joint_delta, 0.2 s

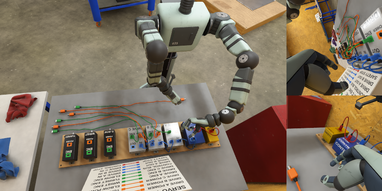R joints 114 -1 4 127 -42 37 -35, 376 -19 918, -14 41 -90, 90 44 6, 15, tips 13 20 105, 13 59 106, 6 37 62, -8 34 55. L joints 97 8 31 55 -43 -34 -126, 616 -56 1027, 58 -59 -57, 67 74 -9, 20, tips 12 -17 105, 12 -62 105, 5 -36 62, -8 -34 55. Torso joints 815. Base. Camera 793 -331 1778, -48 10 -87, 13 99 4

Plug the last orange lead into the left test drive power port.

R347570531502374581424500t499500501i500500500m500500500r500500500 L500500500501500500500499t500500500i500500500m500500500r500500500 B500500500
